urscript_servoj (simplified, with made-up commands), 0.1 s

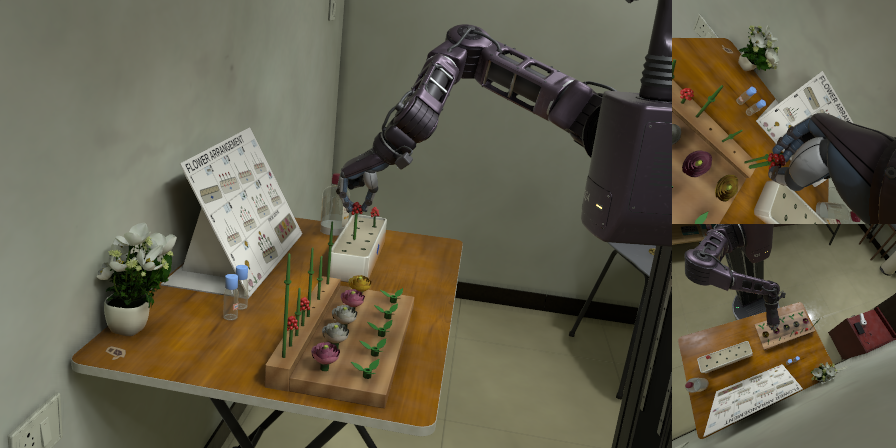R joints 117 39 -127 118 60 -73 93, 504 -168 224, -4 -19 -98, 98 -20 0, 13, tips 12 25 104, 21 51 106, 5 50 105, -8 36 47, -18 35 43. Torso joints 571. Base. Camera 559 1144 616, -1 -95 -31, -100 -1 7
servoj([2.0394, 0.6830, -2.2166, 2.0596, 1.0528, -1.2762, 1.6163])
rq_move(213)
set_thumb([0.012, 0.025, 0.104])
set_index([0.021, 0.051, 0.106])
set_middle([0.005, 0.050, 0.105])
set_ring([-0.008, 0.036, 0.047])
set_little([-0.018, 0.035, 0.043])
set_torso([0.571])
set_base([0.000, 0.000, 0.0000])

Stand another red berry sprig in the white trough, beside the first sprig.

servoj([2.1111, 0.8774, -2.2752, 2.1303, 1.0201, -1.2522, 1.4930])
rq_move(255)
set_thumb([0.014, 0.036, 0.101])
set_index([0.019, 0.044, 0.104])
set_middle([0.005, 0.045, 0.104])
set_ring([-0.009, 0.036, 0.047])
set_base([0.000, 0.000, -0.0002])
